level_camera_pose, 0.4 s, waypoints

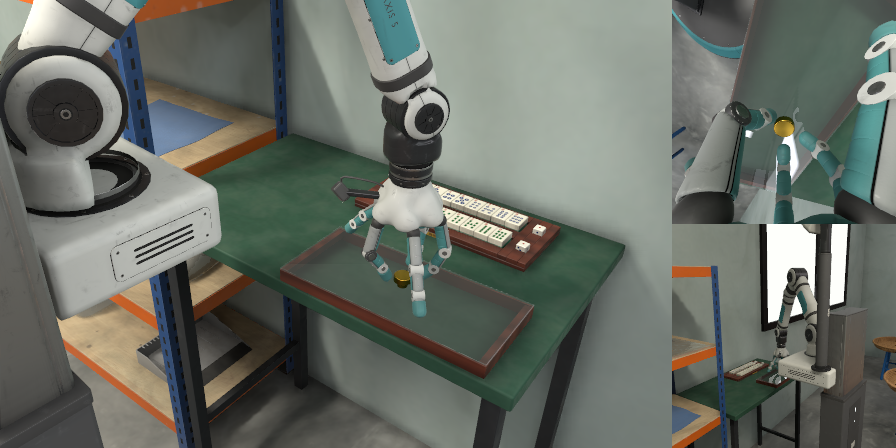R 106 554 784, 0 100 0, 92 0 39, 40, tips 0 -28 147, 113 -37 129, 17 22 146, -17 23 146, -111 -36 131. Base. Camera 612, 0 52 85, 100 -1 0
R526639446500600500592500539040t500500500i500500500m500500500r500500500l500500500 B500500500

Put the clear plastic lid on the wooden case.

R526643446500600500592500539040i499500501l498499498
